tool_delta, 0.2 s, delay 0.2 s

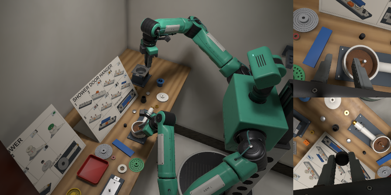R 46 758 969, -1 100 0, 41 1 -91, 25. L 11 980 699, -56 79 26, 41 -1 91, 38. Camera 1100, 4 72 69, 100 -5 0

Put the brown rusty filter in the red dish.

R500500500500500500475 L491554544494501508500
